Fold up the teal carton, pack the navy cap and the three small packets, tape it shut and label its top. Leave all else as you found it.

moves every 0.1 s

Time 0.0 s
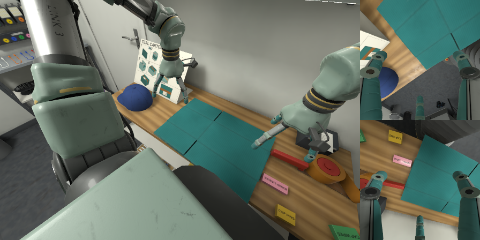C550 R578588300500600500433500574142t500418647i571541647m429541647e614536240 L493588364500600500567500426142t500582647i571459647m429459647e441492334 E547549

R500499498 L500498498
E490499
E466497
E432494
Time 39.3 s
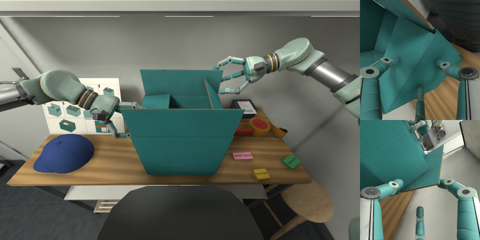C546 R539562362410542512490455589080t500452646i541524647m459524647e621552292 L464585327577564499467538414082t500545646i549472646m460478646e368545279 E500545

R477517500502499498500 Li490505500m498497501
R481518500502498497500 Lt500502500i489506500m498498501
R483517500503498497500 Li488507500
R485511499509495496500 Li487508500m499498501
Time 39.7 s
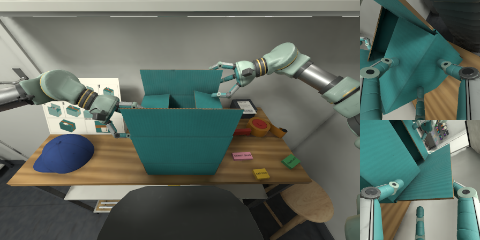C546 R533567363411544511487453588079t500454646i541524647m459524647e618554295 L464584327577564499467538414085t500548647i548472646m458477647e367545279 E500545

R488504498517492496500t500498501 Li486508500
R491499497523490495500 Li486509499m501497500
R493496495527489494500t500497501 Li485509499
R494495493528490493500t500497501 Li485510499
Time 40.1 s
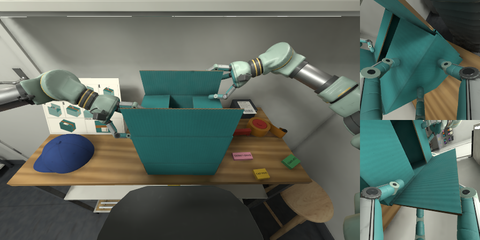C546 R530567362412547511477439576078t500454646i541525647m459524647e617553296 L464584327577564499467538414085t500548646i546473647m457476647e367545279 E500545

R495495491530490493500t500496501i501499500 Li484511499
R496495489530491493500 Li484511498m502498500
R496495488531491493500t500495500i503498500 Li484511498
R497496486531491492500i504497500 Li484510497m502497500
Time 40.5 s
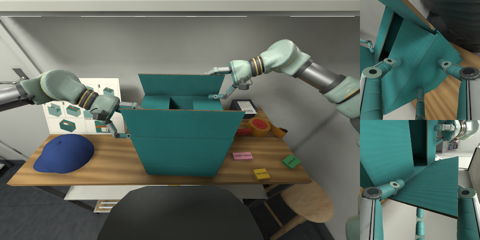C546 R529565360414549517466422552078t500454647i539526647m459524647e619553294 L464585327577564499467538414082t500548646i544475647m457477647e367545279 E500545

R498497485531491491500t500494500 Li483510497m503497500
R499498484531491491500i505497500
R500498483530491490500i506497500
R501499481530490490500i507497500 Lm503497500
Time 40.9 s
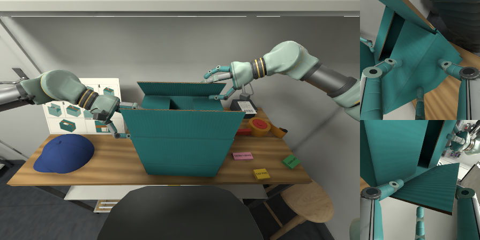C546 R528564356417549525455413522078t500452647i538525647m459524647e622552290 L465585327577564499467538414081t500548646i543476646m458476646e368545279 E500545

R501500481529489490500t500495500i508497500 Li484509497m503497500
R500500483525489491500i509497500 Li484508498
R499499486520491493500i510497500
R499499491513493495500i512497499 Li483507498m501500500
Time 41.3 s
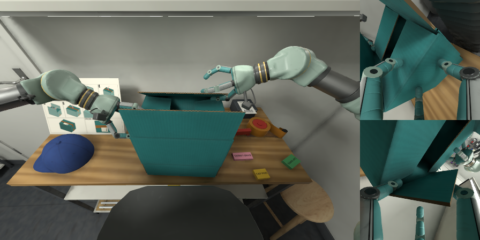C546 R528565351418550530447415495078t500450646i536524647m459524647e625553286 L464585327577564499466538414080t500549646i542478646m460473646e368545279 E500545

Ri513497499
R501499498501498498500t500499500i514497499 Lm499502500
R501499501496500500500t500499501i516497500 Li484505497
R502498505489503502500t500500501i517498500 Lt500498501i485505498m499502500
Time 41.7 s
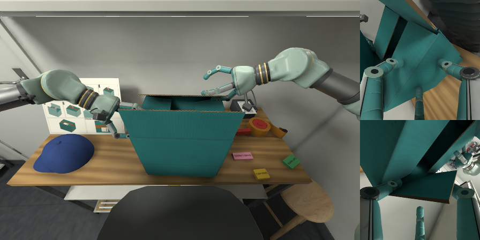C546 R528565351418549530446416492079t500450646i537524646m459524647e626553286 L465585327577564498466538414079t500549646i541478647m459475647e368545279 E500545

R502498509482506505500 Li485504498m499501500
R503498512476509507500t500501500i516498499
R503499514473510508500 Li486504498
R503500514471511508500 Lt500499500
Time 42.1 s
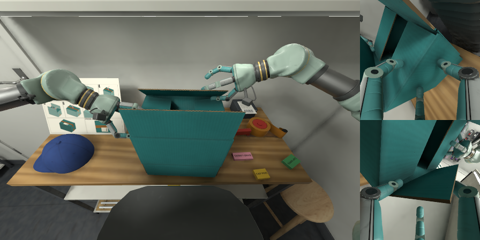C546 R529564353417549527452413512082t500451647i545523646m459524647e624553288 L464585327577564498466538414079t500548647i540477647m459476647e368545279 E500545

R503500514470511509500i508499499
R504501513470512509500i506498500 Lt500499499i487504498
R504502512470511509500i503498500 Li488504498
R506502508472510509500i500498500
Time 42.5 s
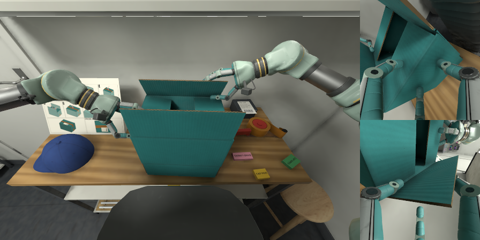C546 R530565358415548521466420549085t500453647i553521646m459524647e621553291 L465585327577564498466538414078t500547647i540476646m459476647e368545279 E500545

R509500505477508508500i493502501
R515497500485506507500i490503501 Li489504498
R520494497493503506500i491503500 Li489504499
R525493495499501505500t500496500 Li490504499
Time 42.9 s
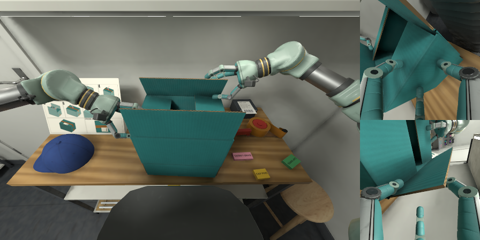C546 R534564359412545517477429566081t500452647i544523647m459524647e622554291 L465585327577564499466538414078t500547646i540476646m459476647e368545279 E500545

R527492495502499504500t500499500 Lt500501500
R527493496503499502500t500501500
R525494497503499502500
R520496497503499501500 Li491504499
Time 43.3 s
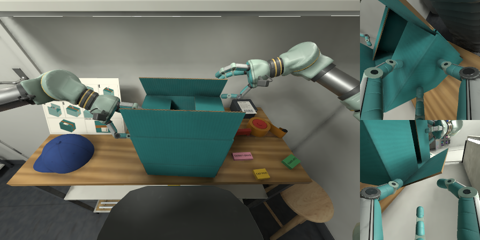C546 R541563358411542518479427565081t500451647i542524646m459524647e625555286 L465585327577564499466538414079t500548646i540476647m459476647e367545279 E500545

R514497497502499501500 Lt500500501
R508498498
Li492504499
hold
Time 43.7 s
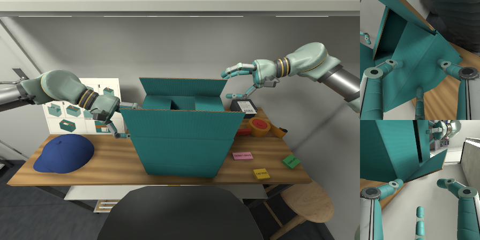C546 R546562358410540518479425563080t500452647i542524646m459524647e627555285 L464585327577564499466538414079t500548647i540476647m459476647e367545279 E500545

hold
Li492504499
Li493504499
R499497499 Lt500500499
R500492497502502500500
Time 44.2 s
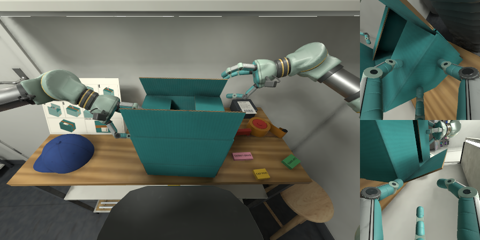C546 R546562358410540518479425563080t500452647i542524646m459524647e627555285 L464585327577564499467538414079t500548647i541476646m459476647e368545279 E500545

R501484495504504501500
R502470492509509502500
R503456488513513504500
R504444485516517505500
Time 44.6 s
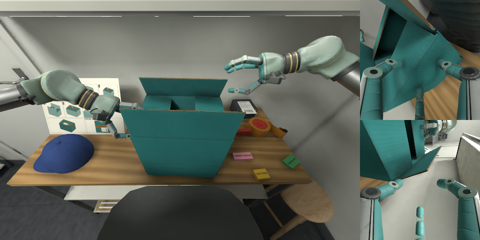C546 R547553356412536530486419557080t500452647i542524646m459524647e630554280 L464585327577564499467538414079t500548646i541476646m459476647e367545279 E500545

R502438484518518505500
R489448486515515505500 Li493504500
R475464491510510503500e501478496
R467480495e495467503 Li494504500
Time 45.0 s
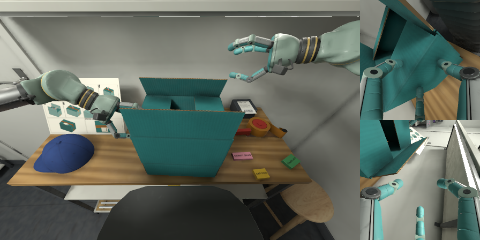C546 R543538353417527548498411546080t500452647i542524646m459524647e634549274 L464585327577564499467538414080t500548646i541476647m459476647e367545280 E500545

R466490499e492457504
R470495500e491454502
R472498500e489457503
R469498500e483454507
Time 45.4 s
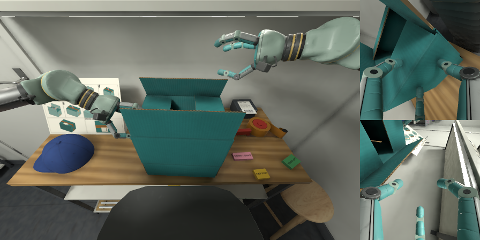C546 R534536353417526549499411545080t500452647i542524646m459524647e631535274 L464585327577564499467538414080t500548646i542476647m459476647e368545279 E500545

R466500499e479454509
R473506495e484464505
R484514489e492478499
R493518483e500488493
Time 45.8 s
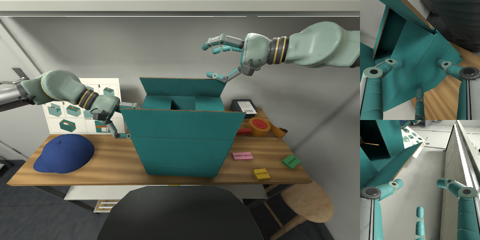C546 R526538353417526549499411545080t500452647i542524646m459524647e627523275 L465585327577564499467538414080t500548646i542476647m459476647e368545279 E500545

R498519478e503492490
R499522475e504493489
R498527474499499500500t500496500e503497492 L499500500
R494532482493494499500t500493500e502512505 L496493501500502499500i493505499
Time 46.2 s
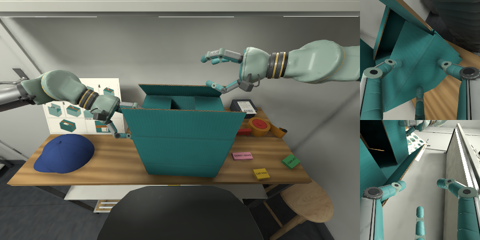C546 R525545345416526549499411545076t500459646i542524646m459524647e628520272 L464585327577564499467538414081t500548646i542474647m459476647e368545280 E500545

R490535492485489499500t500491501e497523520 L492485500500503496500i496504499
R486536503477485499500t500489501e491529533 L483473496500504491500t500493500i492507499m508505499
R483535509472484499500t500489501e482526541 L475463488500504487500m509505499
R482534512467485499500t500489501e474520545 L468457479501504484500t500492499i494504499m510506499
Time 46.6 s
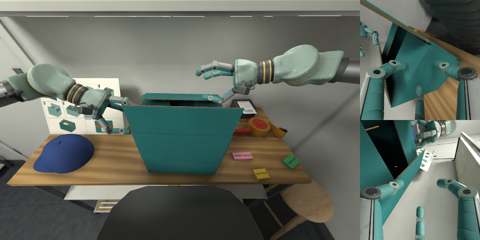C546 R521556345411536529490424564080t500453646i542524646m459524647e626526279 L459576325582557496467541415065t500542646i534480646m466480646e365546276 E500545

R482532513463487498500e466513547 L467455470504505484500t500498501i500500501m501501501
R483531516459488497500t500493501e458511550 L477458466512510489500t500495499i493504499m506504499
R485530518458490497500 L490461467520515494500t500498501i500500501m500500501
R489527515465495497500 L501464469526519498500t500495499i494504499m507504499
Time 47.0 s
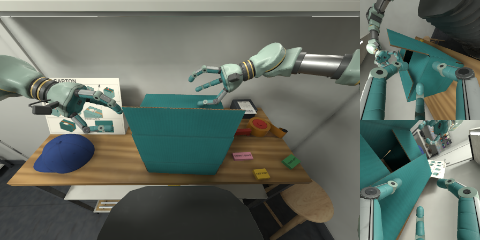C546 R517566350411545500479458588082t500449647i542524646m459524647e615529293 L453563316588547493464556425056t500538646i531482646m469482646e360547264 E500545

R494524510475499497500t500496500 L506466471529520500500t500498501i500500501m500500501
R498517505486502497500t500499500 L508467470530521501500t500495499i493504498m507504498
Rt500501500 L509467469531520501500t500488497i485509495m515508495
R500506499498501499500t500503500 L512468470530520501500t500497500i497502500m503502500
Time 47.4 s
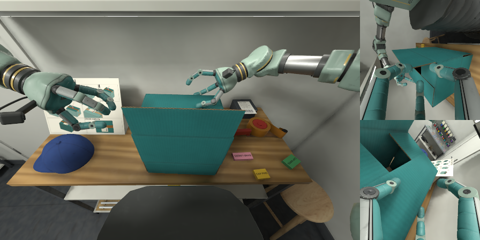C546 R516570351412546493479474594084t500446647i542524646m459526646e609530299 L454555308586550490452573452040t500531645i523487644m477487644e360545262 E500545

Rt500503500m499497500 L518471474527518501500t500502501i505497502m494497502
Rt500504500 L536479482519513501500t500505502m491495503
Rt500505500m499495500 L555488489511508500500
L569494495
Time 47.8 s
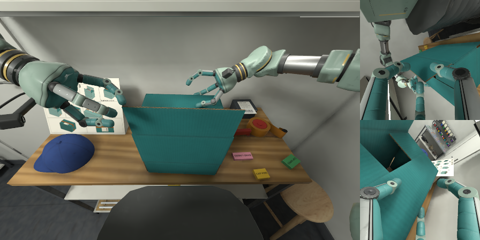C546 R516570352412547493479475595083t500449647i542524646m458526646e609530300 L466548301584553489446581480049t500533646i528484646m472484646e362541268 E500545

Rt500505500m499494500 L575497498
Rt500505500 L573497500e537474553
Rt500506500 L570498500
Rm500494500 L565499501
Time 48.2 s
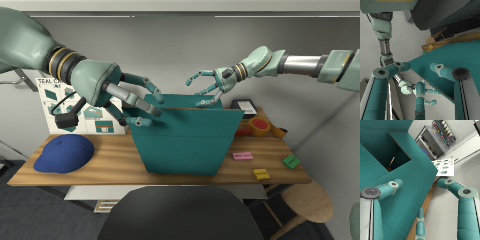C546 R516570352412547493479475595081t500452647i542524646m458525646e608530299 L488547301584553488445582481049t500533647i528484646m472484646e373533284 E500545

Rt500504500 L559499504
Rm500494500 L542499513
L524499523501499500500
Rm500493500 L509501530502499500500
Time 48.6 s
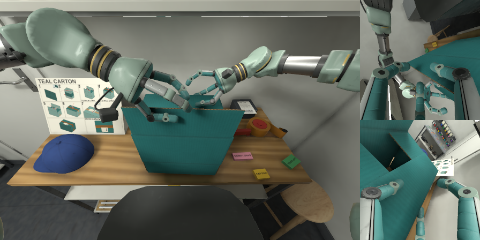C546 R516570352412546493479475595080t500453647i542524646m458525647e608530299 L501547305584553489446582481049t500533647i528484646m472484646e384527294 E500545

L502504532503499499500
Rt500502500 L499509533503499499500
L498514533504499500500
Rt500501500m501492500 L497519532504499501500
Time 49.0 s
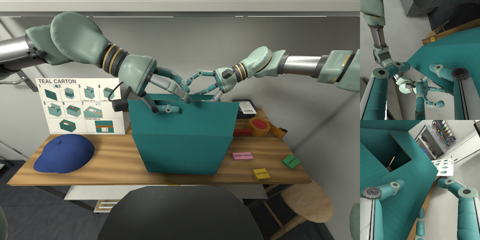C546 R516570352412547493479474594080t500455646i542524646m457526647e608531299 L502550315584553491446582483047t500530646i528484646m472484646e386530298 E500545

Rt500499500m502491500 L496523529505499502500
L494527525505498503500t500505501
Rt500498500m502490499 L493529521505498504500
Rt500498500m503489499 L493531516505498504500t500508502
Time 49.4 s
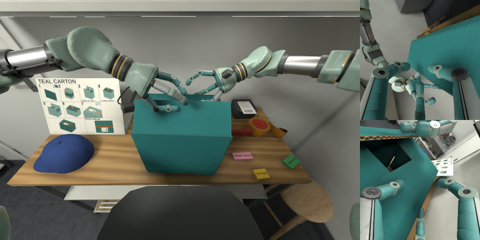C546 R516570352412546494480474594080t500454646i542524646m457526647e608531299 L500558323583556495444582486046t500528645i528484646m472484646e387533299 E500545

Rt500497500 L493531512505498504500t500510502
L494529508504498503500t500511502
Rt500498501 L495525504
L497517501502499502500t500511502
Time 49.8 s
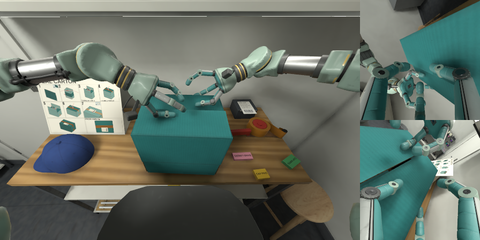C546 R516570352412546493480475595081t500452647i542524646m458523647e608530299 L499566326581558498442581488048t500531646i528484646m472484646e387536299 E500545

R500501498502499500500 L498509500t500510502
R499492496508496502500m503491499 L500496498500500500500t500509502
R499480494516493505500m503492499 L501485497499501499500t500509502
R498468493524490508500 L503475493497501498500t500509502
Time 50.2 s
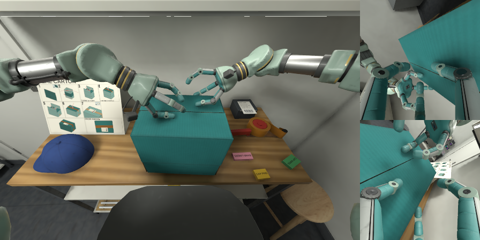C546 R515567351411545493476466591081t500451647i542524646m456519646e609531298 L499565326581558498442581488051t500536647i528484646m472484646e387536299 E500545

R500460494529488511500 L504470489496502497500t500506502
R508459499527490512500m502502500 L505469485496502496500
R516463504521492512500m499507501 L505472483496503496500t500502501
R517473506513496509500m498507501 L504480486497502497500t500500501
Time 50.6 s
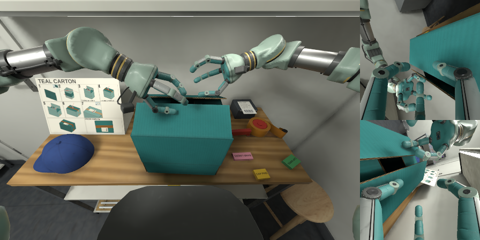C546 R518555351407536495473440575078t500452647i542524646m460521646e613532296 L500556322583555494445582485053t500539648i528484646m472484646e387533299 E500545

R511484504507498506500t500499499 L503488491t500498500
R505493501m499502500
Lt500497499
Lt500497499
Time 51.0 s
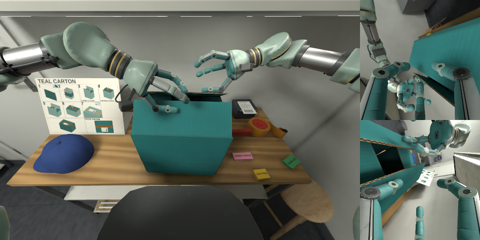C546 R520553352406532495475436573080t500452646i542524646m459523647e614534295 L501554321584554493445582485051t500536648i528484646m472484646e387533299 E500545

Lt500497499
Rt500501501 Lt500498499
hold
hold
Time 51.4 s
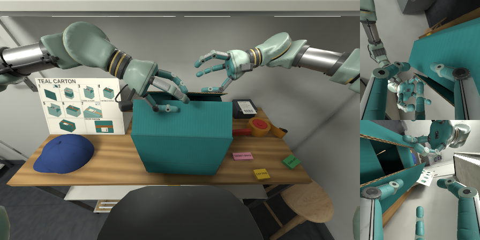C546 R520553352405532495475436573080t500453647i542524646m459523647e614534295 L501554320584554493445582485049t500533647i528484646m472484646e387533299 E500545

Lt500499500
R503496501
R512490506501500501500 L499497497
R522484510504499501500t500499499 L498494495
R529483510511497502500 L497490490
